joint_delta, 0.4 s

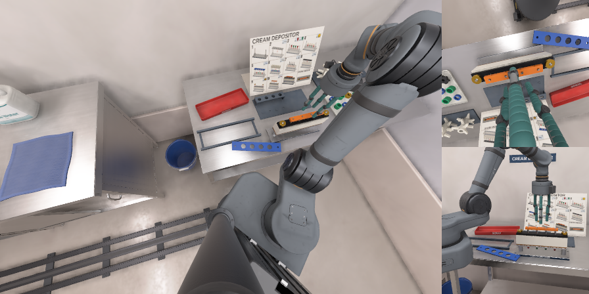R joints -20 12 21 101 -19 69 87, 556 103 201, -1 0 -100, -99 13 1, 48. Torso joints 738. Base. Camera -15 202 765, 29 21 -93, 59 -81 0

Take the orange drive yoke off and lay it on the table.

R497504503512507479514500 B500500500
